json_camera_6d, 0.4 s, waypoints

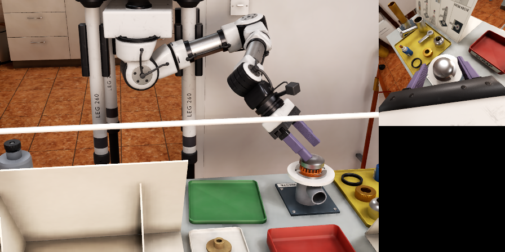R 285 51 1133, 69 72 -4, -44 37 -82, 74. Camera 663, 0 -91 -41
{"arm": {"position": [0.285, 0.051, 1.133], "rotation": [0.576, -0.579, -0.577, -0.441, 0.374, -0.816], "gripper": 0.074}}

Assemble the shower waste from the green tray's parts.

{"arm": {"position": [0.242, -0.009, 1.128], "rotation": [0.576, -0.579, -0.577, -0.440, 0.375, -0.816], "gripper": 0.096}}
